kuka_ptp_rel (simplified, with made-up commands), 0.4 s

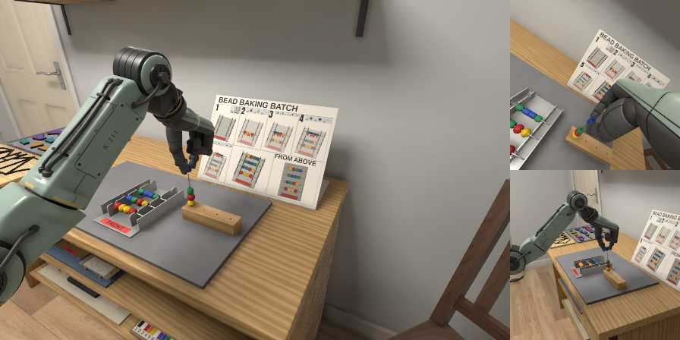R joints 17 13 118 8 -94 -2, 601 -100 928, 2 9 -100, 99 -17 0, 1, tips 19 42 149, 21 71 150, 8 54 79, -14 50 70. Torso joints 636. Base. Camera 90 -430 1208, 85 27 -45, 30 -95 1

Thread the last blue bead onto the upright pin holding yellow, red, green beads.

PTP_REL {A1 -0.35, A2 -0.86, A3 -0.78, A4 -0.24, A5 1.67, A6 0.02}
GRIP(0.2)
